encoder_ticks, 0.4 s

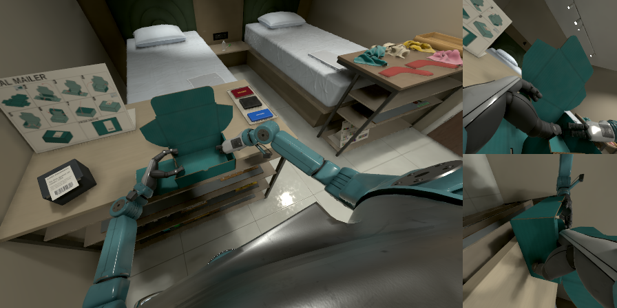R joints 19 34 -20 101 57 -52 -80, 523 -213 31, 62 -6 -78, 10 100 0, 10, tips 16 43 122, 21 68 124, 4 67 124. L joints 19 2 -12 70 107 -45 -22, 517 -1 77, -2 -100 -3, -99 3 -13, 69, tips 22 -5 125, 21 -90 126, 7 -90 125. Torso joints 315. Base. Head -27 53. Camera 130 -34 562, 53 -27 -80, -45 -89 0
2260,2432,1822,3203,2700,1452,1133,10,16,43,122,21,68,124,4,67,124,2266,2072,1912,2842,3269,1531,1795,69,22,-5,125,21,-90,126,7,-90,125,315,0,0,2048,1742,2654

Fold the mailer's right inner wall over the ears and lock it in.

2260,2433,1822,3203,2707,1453,1130,0,19,65,112,21,59,121,4,57,121,2268,2069,1916,2821,3274,1525,1785,71,15,-3,125,21,-89,126,4,-90,125,315,0,0,2048,1742,2654
